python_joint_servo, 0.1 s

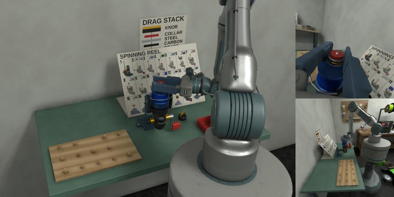R joints 9 45 135 96 90 -1, 444 186 261, 25 97 0, 97 -25 0, 34. Torso joints 253. Base. Camera -631 266 836, 85 -4 -52, -3 -100 2
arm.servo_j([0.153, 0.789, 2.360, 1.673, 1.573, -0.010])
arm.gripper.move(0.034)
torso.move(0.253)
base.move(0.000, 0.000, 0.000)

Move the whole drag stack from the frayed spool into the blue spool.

arm.servo_j([0.153, 0.806, 2.354, 1.674, 1.573, -0.021])
arm.gripper.move(0.029)
